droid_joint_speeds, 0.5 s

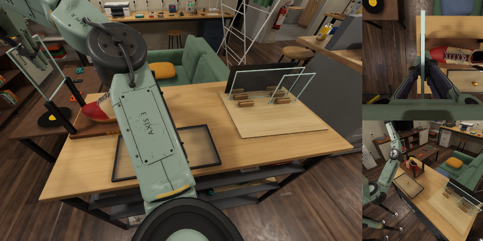R joints -23 121 -81 54 97 -108 -117, 621 483 272, 25 7 -97, 26 -96 0, 3. Torso joints 618. Base. Head 6 47. Camera 235 8 468, 68 7 -73, 10 -100 0

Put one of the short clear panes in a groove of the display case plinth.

[0.02, -0.02, 0.01, 0.05, 0.00, 0.01, 0.03, 1.00, 0.000, 0.000, 0.000, 0.000, 0.00, 0.00]
